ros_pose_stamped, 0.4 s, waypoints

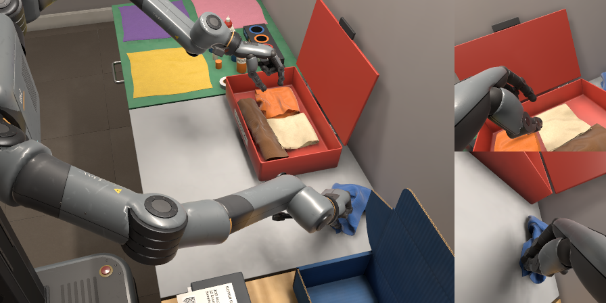R 750 -259 17, 34 -12 -93, 61 78 12, 0, tips 13 42 124, 23 47 124, 6 45 64, -14 43 56. L 711 124 159, 27 -39 -88, -95 4 -31, 16, tips 17 -24 124, 26 -69 125, 6 -44 75, -13 -41 67. Base. Camera 300 -844 971, 20 67 -72, 96 -28 1
right_pose: {position: {x: 0.7503, y: -0.2587, z: 0.0172}, orientation: {x: 0.329, y: 0.926, z: -0.001, w: 0.186}}
right_gripper: {position: 0.0000}
right_thumb: {thumb_x: 0.0134, thumb_y: 0.0418, thumb_z: 0.1239}
right_index: {index_x: 0.0235, index_y: 0.0474, index_z: 0.1239}
right_middle: {middle_x: 0.0056, middle_y: 0.0446, middle_z: 0.0637}
right_ring: {ring_x: -0.0136, ring_y: 0.0428, ring_z: 0.0563}
left_pose: {position: {x: 0.7109, y: 0.1237, z: 0.1595}, orientation: {x: 0.647, y: -0.722, z: 0.244, w: 0.031}}
left_gripper: {position: 0.0164}
left_thumb: {thumb_x: 0.0168, thumb_y: -0.0236, thumb_z: 0.1237}
left_index: {index_x: 0.0255, index_y: -0.0693, index_z: 0.1253}
left_middle: {middle_x: 0.0056, middle_y: -0.0438, middle_z: 0.0748}
left_ring: {ring_x: -0.0131, ring_y: -0.0405, ring_z: 0.0668}
base: {forward: 0.0000, left: 0.0000, turn_left: 0.000}

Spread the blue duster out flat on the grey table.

right_pose: {position: {x: 0.7328, y: -0.2578, z: 0.0138}, orientation: {x: 0.325, y: 0.930, z: -0.005, w: 0.173}}
right_thumb: {thumb_x: 0.0175, thumb_y: 0.0543, thumb_z: 0.1200}
right_index: {index_x: 0.0225, index_y: 0.0376, index_z: 0.1200}
right_middle: {middle_x: 0.0056, middle_y: 0.0447, middle_z: 0.0637}
right_ring: {ring_x: -0.0134, ring_y: 0.0424, ring_z: 0.0567}
left_pose: {position: {x: 0.7116, y: 0.1234, z: 0.1590}, orientation: {x: 0.647, y: -0.722, z: 0.243, w: 0.031}}
left_gripper: {position: 0.0166}
left_thumb: {thumb_x: 0.0169, thumb_y: -0.0237, thumb_z: 0.1237}
left_index: {index_x: 0.0250, index_y: -0.0693, index_z: 0.1253}
left_middle: {middle_x: 0.0056, middle_y: -0.0436, middle_z: 0.0745}
left_ring: {ring_x: -0.0134, ring_y: -0.0399, ring_z: 0.0661}
